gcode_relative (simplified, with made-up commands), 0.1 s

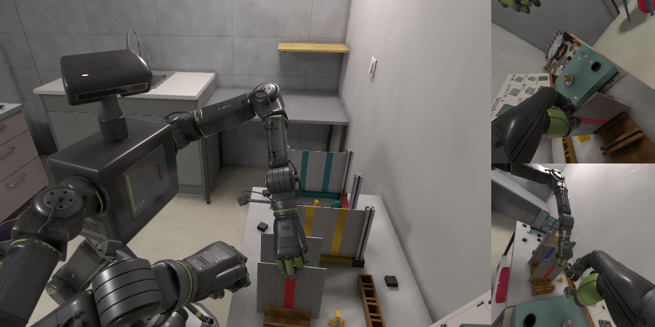R 434 -227 337, 12 32 -94, 33 88 34, 17, tips 15 31 124, 24 63 125, 6 63 125, -10 40 66, -21 40 59. L 504 -16 177, 26 5 -97, -26 97 -2, 0, tips 15 -40 124, 24 -53 126, 6 -54 125, -10 -40 64, -21 -39 57. Base. Camera 605 -554 793, -33 80 -50, 93 37 0

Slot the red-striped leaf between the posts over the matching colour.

T1 G91 G1 X0.0 Y0.0 Z0.0 A0.0 B0.0 C0.0 S17.6
T2 G91 G1 X0.7 Y-0.3 Z4.8
T2 M100 (index) -0.5 0.9 0.2
T2 M100 (ring) 0.0 0.0 -1.3
T2 M100 (little) -0.1 -1.0 -2.2
